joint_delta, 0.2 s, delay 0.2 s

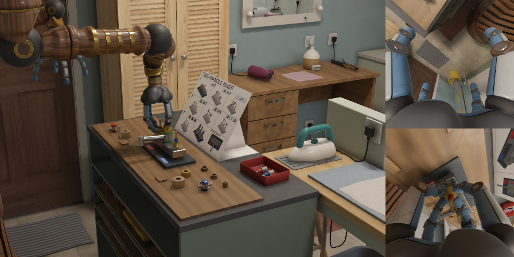R joints -3 88 -112 74 91 -78 150, 658 136 105, 1 -19 -98, 30 -94 18, 32, tips 0 -24 177, 26 1 179, 1 28 180, -26 1 179. L joints -73 -66 101 143 83 -115 122, 342 487 283, 0 0 -100, 0 -100 0, 195, tips 0 110 179, 110 0 179, 0 -110 179, -110 0 179. Torso joints 453. Base. Camera -133 -1830 884, 40 85 -35, 90 -43 -1

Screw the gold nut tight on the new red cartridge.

R491505500491508484316510t500494501i505499500m499503499r494499500 L499499502500502500501500 T499 B500500500
